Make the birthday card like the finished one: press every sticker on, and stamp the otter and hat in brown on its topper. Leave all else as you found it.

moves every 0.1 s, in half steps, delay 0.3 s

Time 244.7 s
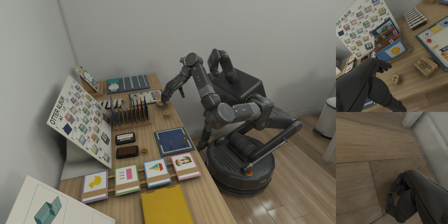C532 R548852591513599491418516555004t517533607i519560608m507544574r490540566l479539559e578725590 L502629487497600505594502535096t515512623i521394624m504394625r487393622l472396602e553624433

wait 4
Re493500504
R502498499
R501502497
R502504495
R502504495
hold
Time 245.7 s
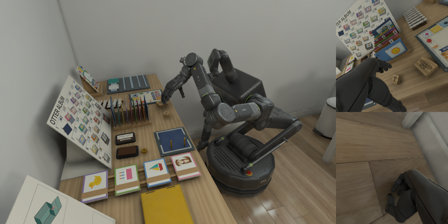C532 R549852591513599491418516555003t517534607i518560608m507544574r490540566l479539559e576725589 L502629487497600504594502535096t515512623i521394624m504394625r487393622l472396602e553624433

R504502498
hold
hold
hold
hold
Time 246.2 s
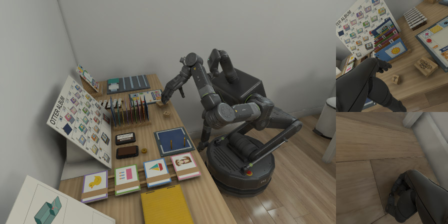C532 R549853590513599491418516555003t517534607i518560608m507544574r490540566l479539559e573725585 L502628487497600505594502535096t515512623i521394624m504394625r487393622l472396602e553624433

Rt500502502
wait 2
Rt500505500
hold
Rt500505499
Rt501506499
Rt501506498
Rt501506498
